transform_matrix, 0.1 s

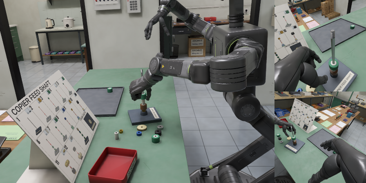R 375 -192 338, -16 39 -91, 92 39 0, 96, tips 15 -12 123, 21 106 124, 4 106 125, -13 107 122, -28 104 102. L 457 171 119, -5 -42 -91, -99 13 0, 26, tips 15 -18 124, 15 -75 125, 6 -43 74, -10 -41 66, -21 -39 59. Base. Camera 364 1199 540, 10 -93 -35, -99 -8 -6
right matrix: -0.359 0.919 -0.164 0.375 0.834 0.394 0.386 -0.192 0.419 0.002 -0.908 0.338; gripper: 0.096; thumb: 0.015 -0.012 0.123; index: 0.021 0.106 0.124; middle: 0.004 0.106 0.125; ring: -0.013 0.107 0.122; little: -0.028 0.104 0.102
left matrix: -0.121 -0.991 -0.051 0.457 -0.899 0.131 -0.418 0.171 0.421 -0.004 -0.907 0.119; gripper: 0.026; thumb: 0.015 -0.018 0.124; index: 0.015 -0.075 0.125; middle: 0.006 -0.043 0.074; ring: -0.010 -0.041 0.066; little: -0.021 -0.039 0.059
base: 0.000 0.000 0.000

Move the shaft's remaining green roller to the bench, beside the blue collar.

right matrix: -0.359 0.919 -0.163 0.375 0.834 0.394 0.386 -0.192 0.419 0.002 -0.908 0.338
left matrix: -0.121 -0.991 -0.052 0.453 -0.899 0.131 -0.418 0.145 0.421 -0.003 -0.907 0.117; thumb: 0.015 -0.019 0.124; index: 0.015 -0.076 0.125; middle: 0.006 -0.044 0.074
